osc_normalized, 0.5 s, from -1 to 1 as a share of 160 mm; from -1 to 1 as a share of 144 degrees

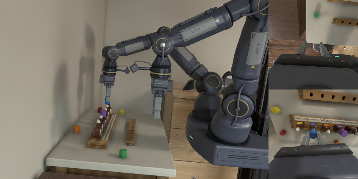R 570 -98 122, 0 0 -100, -17 99 0, 24. L 362 279 172, 0 0 -100, -1 -100 0, 46. Base. Camera 434 1077 383, 1 -99 -17, -100 -2 8

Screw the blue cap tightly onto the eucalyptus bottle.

[0.000, 0.001, -0.045, 0.000, 0.000, 0.000, 0.73, 0.000, 0.000, 0.000, 0.000, 0.000, 0.000, 0.16, 0.000, 0.000, 0.000]
